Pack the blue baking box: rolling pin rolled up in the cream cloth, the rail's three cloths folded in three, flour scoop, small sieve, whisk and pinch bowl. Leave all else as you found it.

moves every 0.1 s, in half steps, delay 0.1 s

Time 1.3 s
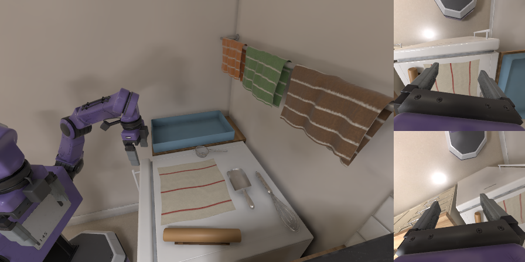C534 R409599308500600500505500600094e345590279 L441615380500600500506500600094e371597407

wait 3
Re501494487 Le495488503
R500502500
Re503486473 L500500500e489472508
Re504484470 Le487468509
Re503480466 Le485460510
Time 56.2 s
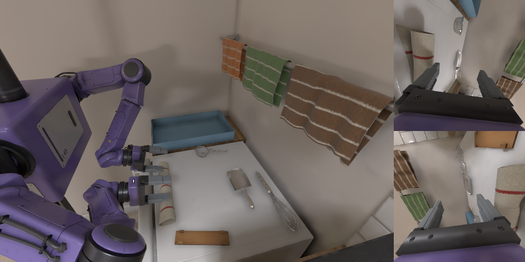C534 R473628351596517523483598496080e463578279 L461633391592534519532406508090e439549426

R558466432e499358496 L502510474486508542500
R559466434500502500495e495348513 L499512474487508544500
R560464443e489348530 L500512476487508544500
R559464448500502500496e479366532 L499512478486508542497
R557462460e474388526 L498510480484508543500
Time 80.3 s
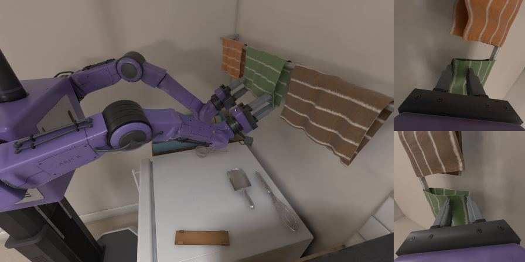C534 R560565391582447519552585512036e458552335 L549565436583447519448415487035e438543422

hold
hold
R500500500500500500492 L498500501500500500491
hold
hold
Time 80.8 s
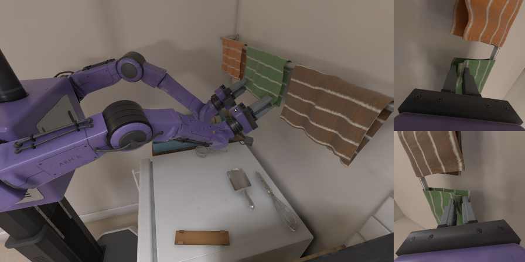C534 R560565391582447519552585512018e458552335 L549566436583447519448415487018e438543422

hold
R499498498500500500491 L500498500500500500492
hold
hold
L499500498
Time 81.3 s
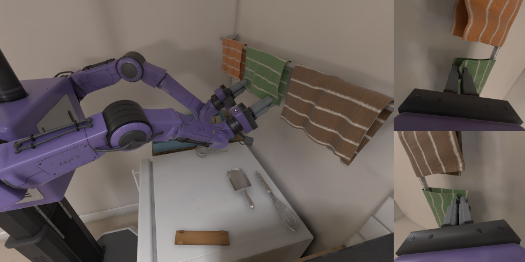C534 R560565391582447519552585512008e458552335 L549565436583447519448415487012e437543422

R500500500500500500495 L499500498500500500494
L500500500500500500494
L500500500500500500495
L500500500500502500495
hold
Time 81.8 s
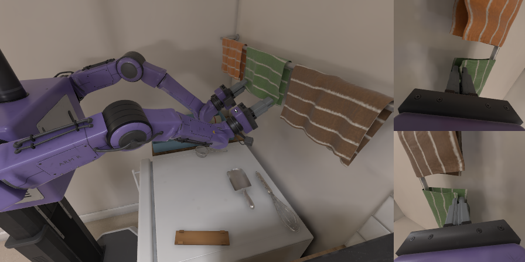C534 R560565391582447519552585512003e458552335 L549565436583447519448415487009e437543422

hold
hold
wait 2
R485494496497500507500 L486492498497498507500
R471486494496500512500 L474486494496498512500
R458476488496500518500e489412474 L460476489496500518500
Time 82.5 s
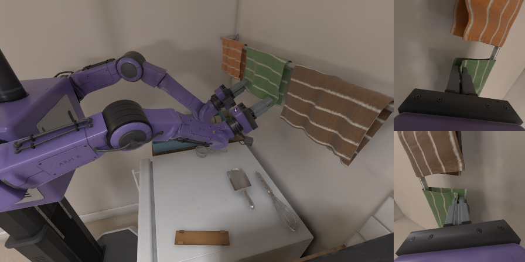C534 R560565391583447519551585512003e458551334 L549566436583448518449415488009e437542422

R450470489497500520500e482408468 L454470486496500518500
R449466487495500521500 L452464487496500518500
R451464490495500521500 L456464490495500521500
R454462491495500521500 L457462491495500521500e443416489
R454458491495500523500 L456458490495500523500e437418491
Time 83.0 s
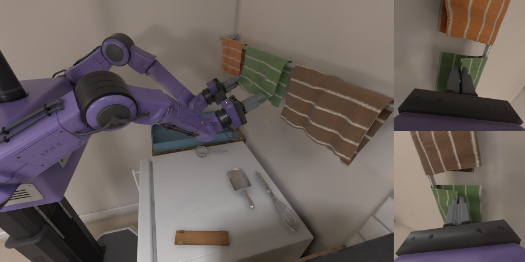C534 R551560389589459521540591509003e455533329 L541560434589459520460409491009e430526419

R451452490495500523500 L453450489495500523500e430418508
R451444490495500523500 L452444487495500523500e422418511
R451438490495500523500 L452438487495500523500e416422506
R456438490495500523500 L455440488495502523500
R468456493496500518500 L467456491496502518500
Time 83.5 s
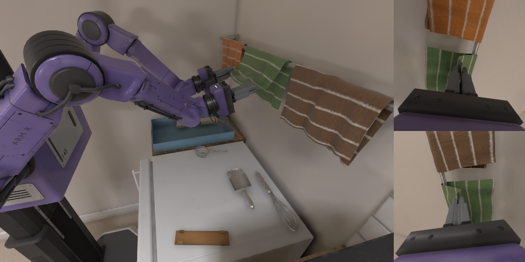C534 R541550387594474522525597505003e445516322 L532550432594475522475403494008e416510419

R482474496 L482474496
hold
hold
hold
hold
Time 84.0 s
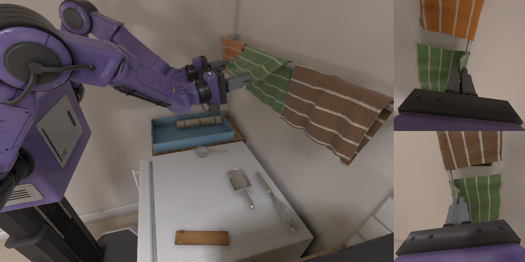C534 R537544386596482523517598504003e439510319 L527545431596483521483402496008e408504418

hold
hold
R499500498 L497498500
R499500498 L499498498
hold
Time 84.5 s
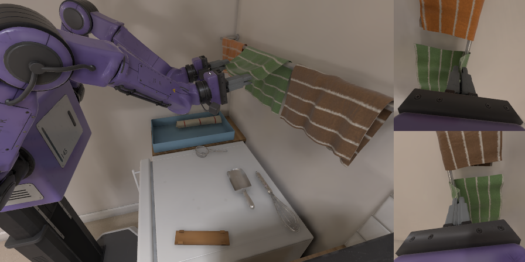C534 R537544386596482523518598504003e439510319 L527545431596482521483402496008e408504418

R499498498
hold
hold
hold
hold
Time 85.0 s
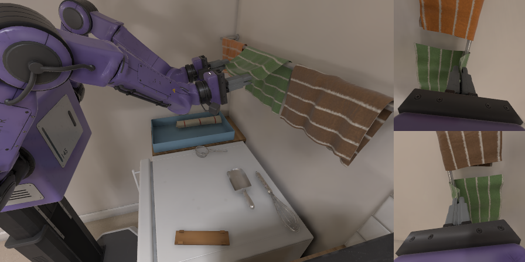C534 R537544386596482523518598504003e439510319 L527544431596482521483402496008e407504418

hold
hold
R482472496500500507500 L483472497499498506500e467480501
R466444490498500514500 L467444494496498512500e434462515
R451420486496500518500 L450422491496500518500e406452520
R440416484494500519500e428446453 L439416489497500520500e397454531
